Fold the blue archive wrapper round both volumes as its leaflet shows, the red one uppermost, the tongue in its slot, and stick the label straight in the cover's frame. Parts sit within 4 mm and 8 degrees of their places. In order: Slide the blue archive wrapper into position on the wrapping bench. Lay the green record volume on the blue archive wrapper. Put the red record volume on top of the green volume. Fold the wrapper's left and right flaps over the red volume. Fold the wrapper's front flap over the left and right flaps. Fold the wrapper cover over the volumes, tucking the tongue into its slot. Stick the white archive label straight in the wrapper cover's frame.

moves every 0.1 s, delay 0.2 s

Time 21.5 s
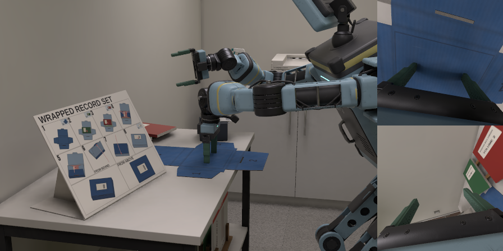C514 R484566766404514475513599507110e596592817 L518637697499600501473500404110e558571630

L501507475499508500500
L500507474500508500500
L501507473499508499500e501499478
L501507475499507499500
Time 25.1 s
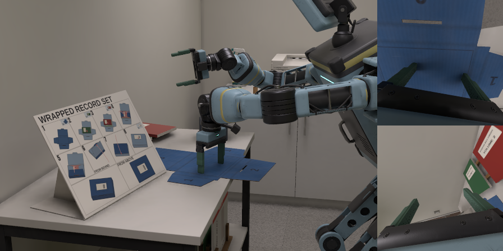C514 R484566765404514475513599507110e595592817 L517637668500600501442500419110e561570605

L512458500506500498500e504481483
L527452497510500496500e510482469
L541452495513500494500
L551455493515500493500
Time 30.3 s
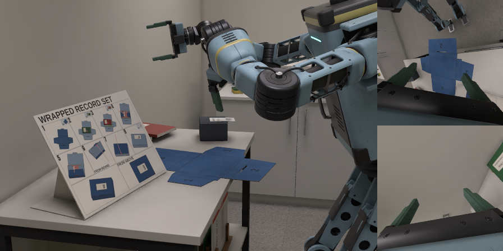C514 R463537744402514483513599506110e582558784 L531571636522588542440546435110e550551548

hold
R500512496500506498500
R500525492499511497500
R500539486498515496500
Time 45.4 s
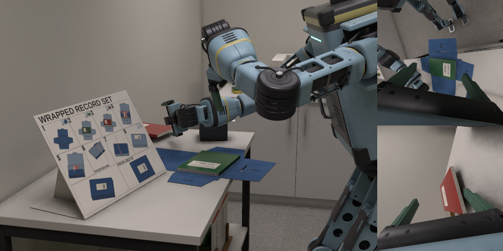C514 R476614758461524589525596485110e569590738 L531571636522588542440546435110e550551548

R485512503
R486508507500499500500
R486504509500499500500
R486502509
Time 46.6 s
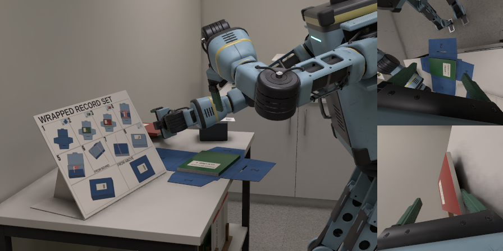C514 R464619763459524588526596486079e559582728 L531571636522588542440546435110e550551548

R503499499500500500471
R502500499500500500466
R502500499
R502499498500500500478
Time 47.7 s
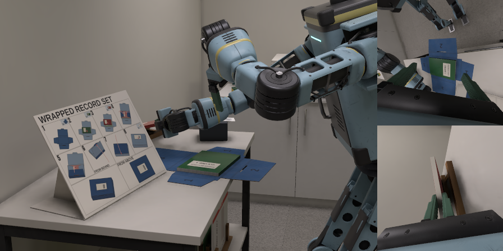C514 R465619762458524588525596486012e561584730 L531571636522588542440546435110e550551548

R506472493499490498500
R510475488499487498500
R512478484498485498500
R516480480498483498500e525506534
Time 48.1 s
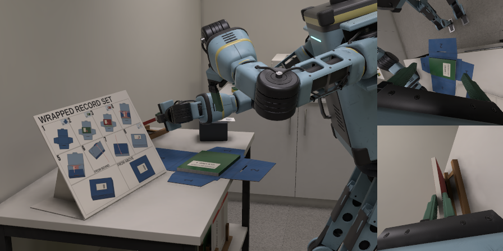C514 R467610759449528582531594487015e569589743 L531571636522588542440546435110e550551548

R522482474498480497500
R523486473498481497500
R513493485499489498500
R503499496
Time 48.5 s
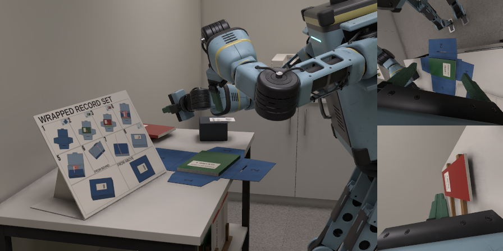C514 R476602749430533564537593493000e581591757 L531571636522588542440546435110e550551548

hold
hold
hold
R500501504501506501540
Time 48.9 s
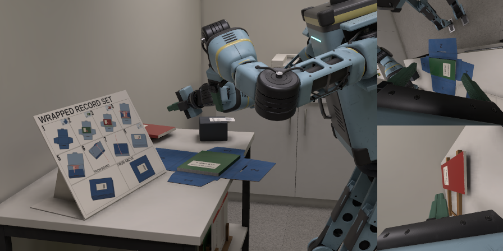C514 R478601747427534559539592495000e582591758 L531571636522588542440546435110e550551548

R500503509502512502540
R499506514503517502540
R498509517503520503540
R498514518504520504540
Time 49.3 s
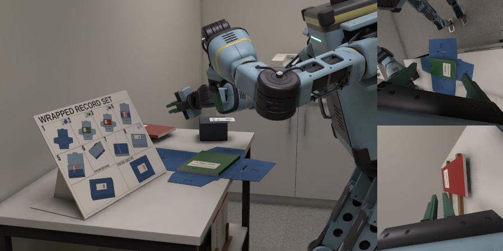C514 R478602749434531568536593492028e578592753 L531571636522588542440546435110e550551548

R499517518504519504540
R500518513504515502540
R500516508503510502532
R500514504501506501500
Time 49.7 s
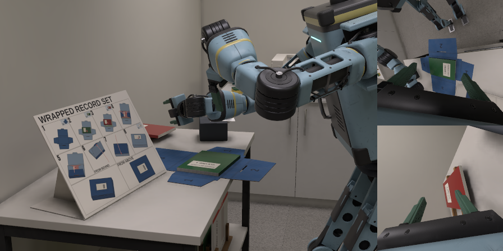C514 R477608757456525586528595488086e571591742 L531571636522588542440546435110e549551548

R500511502
R500507500500500500500
R500503500
hold
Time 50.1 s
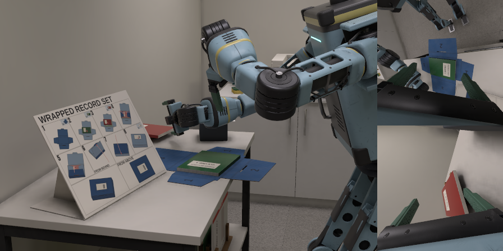C514 R477614759462522590526596487110e569591738 L531571636522588542440546435110e550551548

hold
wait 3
R495507502
R490513505
R488512507
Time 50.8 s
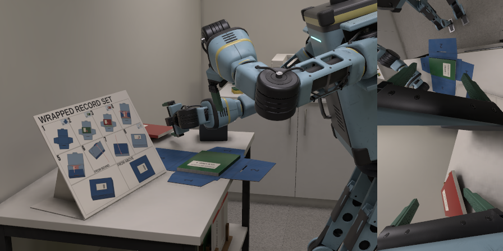C514 R476615759462522590526596487110e569591737 L531571636522588542440546435110e550551548

R488507509500499500500
R487504510
R485502509
R487500506
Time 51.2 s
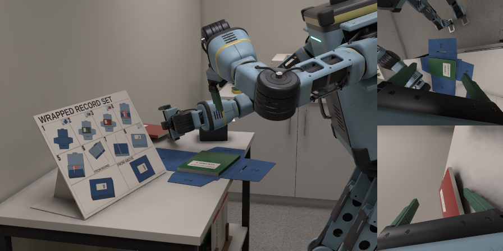C514 R471619763462522590526596488110e564587733 L531571636522588542440546435110e549551548

R491500503
R494500503
R496500502499500500475
R499500500
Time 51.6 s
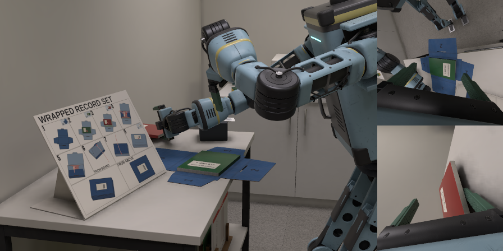C514 R466619765461522590527596488110e559583729 L531571636522588542440546435110e549551548

R501500499500500500460
R502500499500500500467
R502500499500500500460
R503500499500500500471
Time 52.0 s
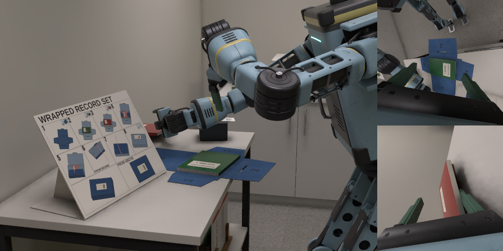C514 R466619765461523589526596487072e559583729 L531571636522588542440546435110e549551548

R502499499500500500466
R502500499
R502500499
hold
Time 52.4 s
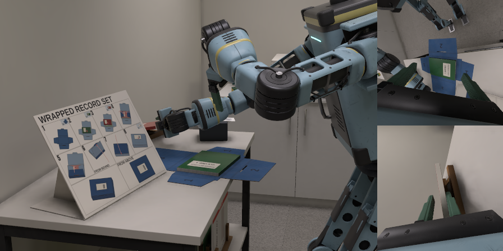C514 R467619765461523589526596487016e561584730 L531571636522588542440546435110e549551548

hold
R501500500501500500484
hold
hold
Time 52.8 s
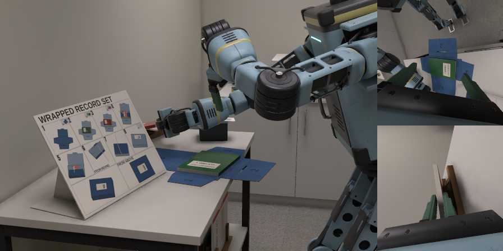C514 R467619765461523589526596487012e561584731 L531571636522588542440546435110e550551548

hold
hold
hold
R500497500
R500493500
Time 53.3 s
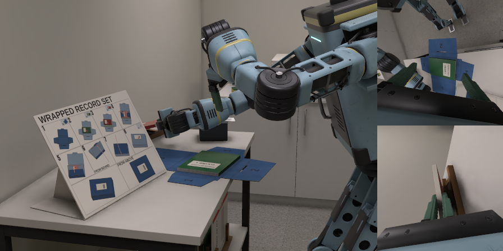C514 R467619765461522589525596488012e561584731 L531571636522588542440546435110e550551548

R500488500500500499500
R500485500
R499482500
R500480499
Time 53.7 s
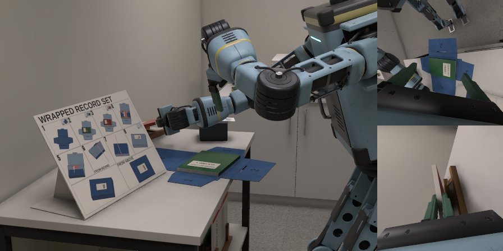C514 R467615765461523589527595487012e562585733 L531571636522588542440546435110e549551548

R501477497500496500500
R504477493499491499500
R509479488498486499500e523510533
R513481482498483498500
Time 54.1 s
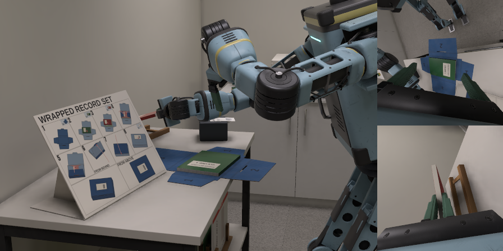C514 R468606763456525586530595487012e566587741 L531571636522588542440546435110e550551548

R517484477498481498500
R519487474499481498500
R521490472499481499500
R523493470499481499500
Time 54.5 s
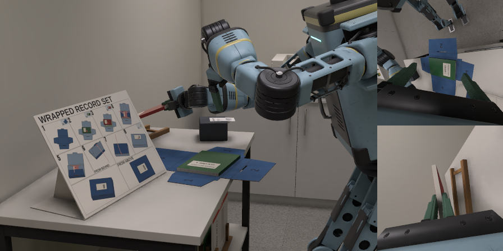C514 R476599753435531569537593494012e578591755 L531571636522588542440546435110e550551548

R524495469499480499500
R525497468499480500500
R526498467499480500500e523497522
R526499467499481500500e521495521
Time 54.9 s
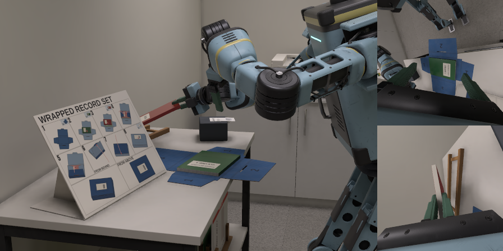C514 R487597740418533546539592504012e590591765 L531571636522588542440546435110e550551548

R526501466500481501500e521494519
R527502466500480502500e521494517
R528503465499480502500
R529505465499480502500
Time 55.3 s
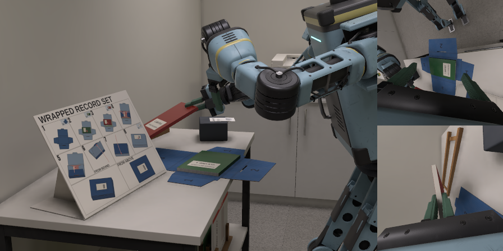C514 R499597725408534519536592515012e599589774 L531571636522588542440546435110e550551548

R529506465500480502500
R529507466500480502500
R529509466499480503500
R528511467499481504500
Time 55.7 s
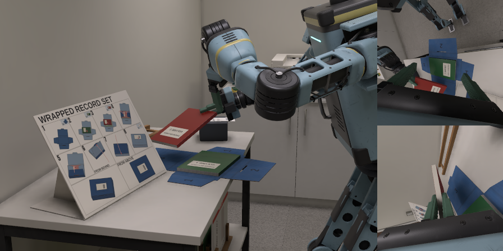C514 R512600709406532490528592525012e607586780 L531571636522588542440546435110e549551548

R525513472500483504500
R520515477500486503500
R513516485499491502500
R508515491
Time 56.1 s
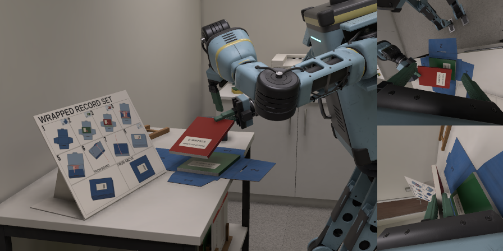C514 R524606697410527465516594531012e613585782 L531571636522588542440546435110e549551548

R504509496
hold
R500500500
R500499500499500501500
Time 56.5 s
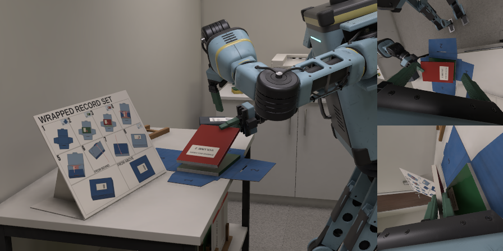C514 R526610695411527462515594531012e616587781 L531571636522588542440546435110e549551548

R500499500
hold
hold
R500505501499498501500
R500510501499497501500
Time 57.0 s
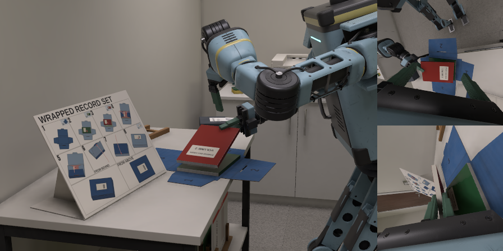C514 R526610695411526462515594531012e616587781 L531571636522588542440546435110e549551548

R500509501
R500506500500499500510
R501505500501499499504
R501505500503500498500
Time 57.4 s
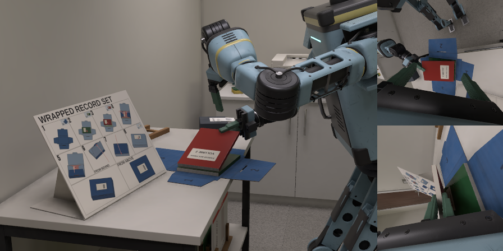C514 R526614695412526460514594531012e617587781 L531571636522588542440546435110e549551548

R500505500506500498500
R499506500508500497510
R500508500509500496500
R500509499509500496512
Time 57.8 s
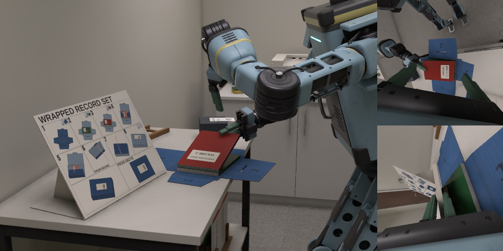C514 R526616695413531461516591538017e614587781 L531571636522588542440546435110e549551548

R500510499510500495500
R500512499510500495503
R500512500509499496500e488499498
R501511501507500497500e490498498
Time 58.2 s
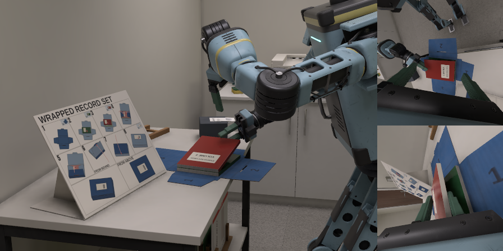C514 R526620695416542467522584550040e609587780 L531571636522588542440546435110e549551548

R501507503505500498500e495498499
R502504505503500498500
R503502508
R504500509501500500500
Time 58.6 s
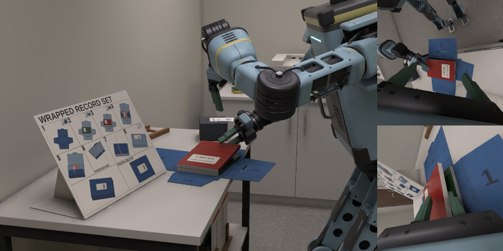C514 R526625695418549471525577558040e607586780 L531571636522588542440546435110e550551548

R505500510
R505499509
R508497508
R511494506
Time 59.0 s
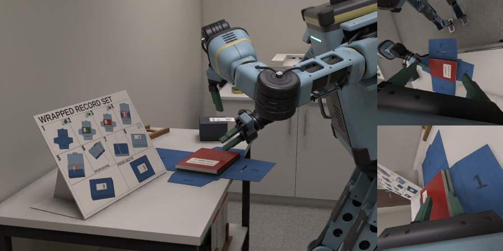C514 R528625700418549472525576559040e609583783 L531571636522588542440546435110e550551548

R512489505
R512486503
R508490502
hold
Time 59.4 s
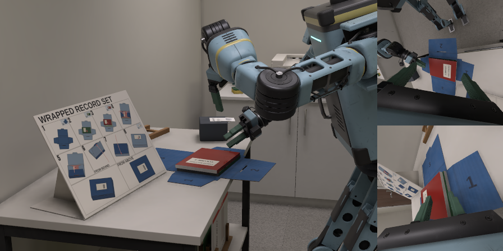C514 R533621702418549471525576559040e612579786 L531571636522588542440546435110e550551548

hold
R500500500
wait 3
R502490501
R504483501
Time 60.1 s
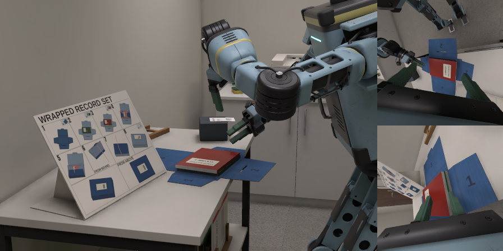C514 R534619703418549471525576559040e613578787 L531571636522588542440546435110e550551548

R501491500
R497505499
hold
R499502499
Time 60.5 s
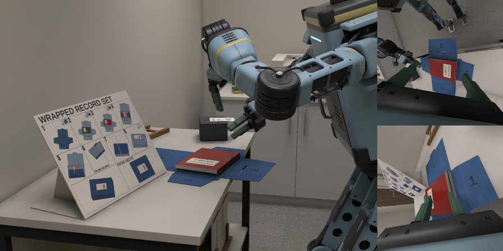C514 R535616703418549472525576559040e612577788 L531571636522588542440546435110e550551548

hold
hold
B500500501
B501498511
B503494528
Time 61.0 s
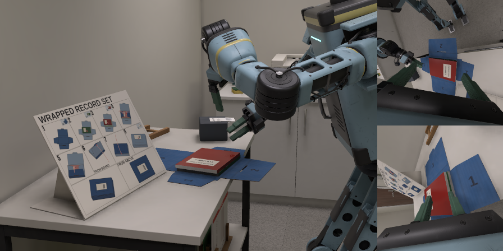C514 R534617702418549471525576559040e612578787 L531571636522588542440546435110e550551548

B504490544
B505488555
B506487558
R500500500 B506488553
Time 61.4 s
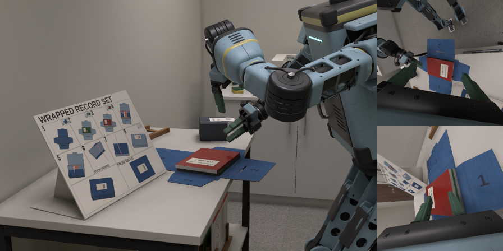C514 R529617696421549464519576561040e595578788 L532571629518588544447546429110e562551543

B504492540
B502496522
hold
hold
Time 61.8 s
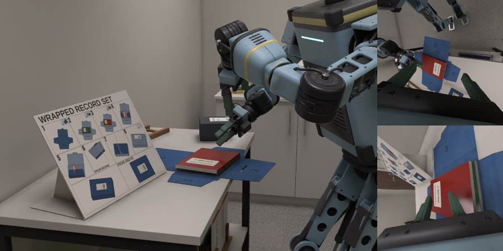C514 R522617685427549452510577564040e577578786 L535571620511588546458546422110e575551539

hold
hold
hold
hold
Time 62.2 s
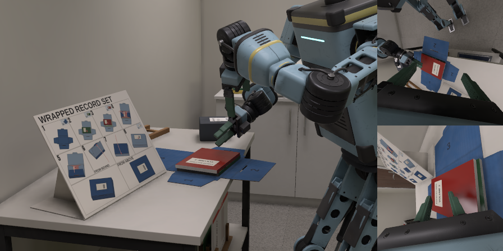C514 R522617685427549452510576564040e577578786 L535571620511588546458546422110e574551539

R501500505503500495500 L491510504495500501500
R501501511507500489530 L480522509491500502460
R501501520511499484500 L469533514489499502500
R503501529514499480500 L463541517488499503500
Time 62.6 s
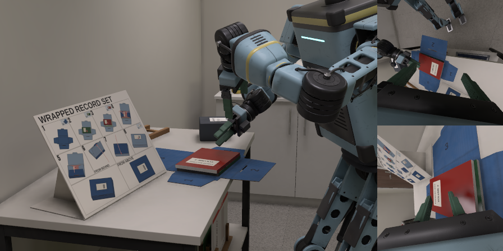C514 R522617687431557455516572567042e575575787 L531576621510591540457540419110e571552543

R505500535515499478500 L461545519487499503500
R506501539515498476500 L461547519488499503500
R506503541515498475500 L461549518489499503500
R506506541515499476500 L463551517489499504500
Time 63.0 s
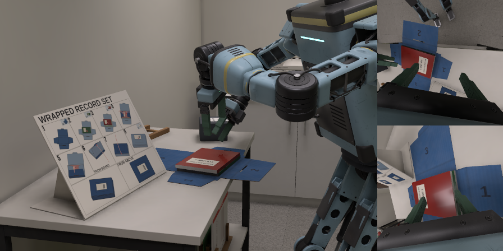C514 R524618702455584470534547582070e570560792 L514595629507597523457523413085e560555559

R506509539514499477500 L467551515490500504500e486508543
R506513536513499479500 L471549514491500503500e489508542
R505518529510499483500 L477543510493499502500e493509537
R504523521508499488500 L484538507495499502500
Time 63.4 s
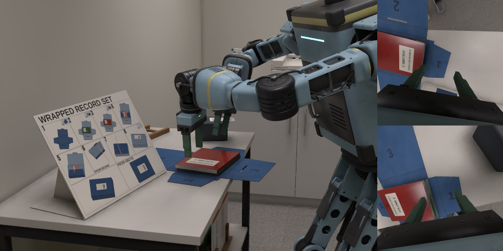C514 R526622719487599490543515589070e568555793 L500617636503600508457508410070e553559578

R502520512505499494500 L490528504
R501517504 L496522502
R500509501 L499511500
R500503500 L500504500
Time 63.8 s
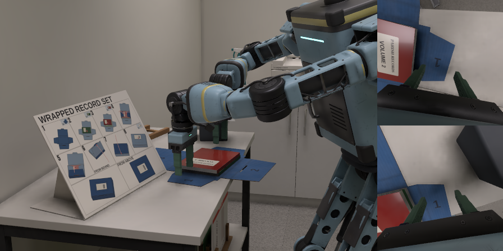C514 R527631725498600497543503590070e567558791 L495631638502600503457504410070e553563588

R500500500
hold
hold
Re496493500
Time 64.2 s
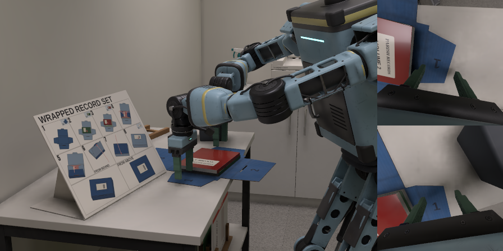C514 R527631725498600497543503590070e567558791 L495632638501600503457504410070e553563588

Re493488500
Re493487500
Re493488499
Re494488500
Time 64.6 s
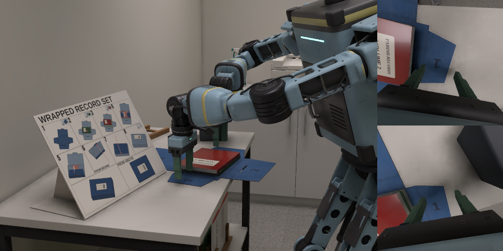C514 R527631725498600497543503590070e565554791 L495631638501600503457503410070e553563588

Re494489499
Re493489498
Re493488498 L500499500
Re493489498
